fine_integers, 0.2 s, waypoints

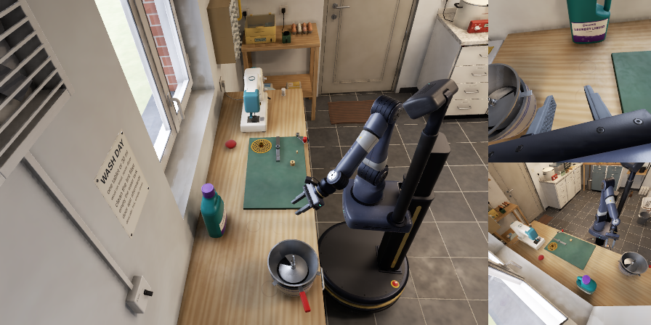R 409 257 199, 74 21 -64, 33 -94 8, 48. Base. Camera 374 1144 1371, 19 -69 -70, -98 -16 -10
40853,25669,19911,-27358,-5255,-12907,4833,0,0,0

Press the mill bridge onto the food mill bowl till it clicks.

41733,20299,19172,-27683,-4278,-12699,4833,6,-32,0
